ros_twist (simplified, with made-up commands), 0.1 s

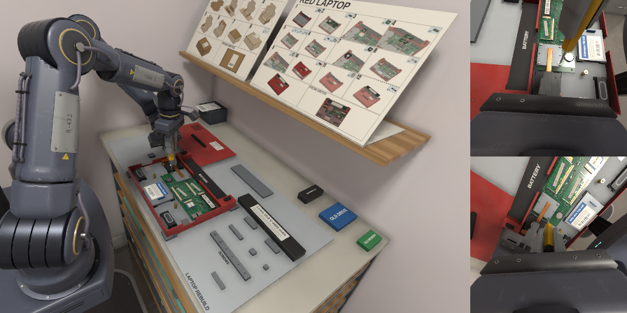R 426 70 139, 0 0 -100, -78 -62 0, 16. L 449 113 49, 0 -71 -70, -100 -1 0, 0. Base. Camera 134 -632 620, 53 64 -55, 81 -58 10

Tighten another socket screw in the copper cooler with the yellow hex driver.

right_twist: {linear: {x: -0.006, y: 0.002, z: 0.000}, angular: {x: -0.02, y: -0.02, z: -2.16}}
right_gripper: {position: 0.000}
left_twist: {linear: {x: 0.000, y: 0.000, z: 0.000}, angular: {x: 0.00, y: 0.00, z: 0.00}}
left_gripper: {position: 0.000}
cmd_vel: {linear: {x: 0.000, y: 0.000}, angular: {z: 0.00}}
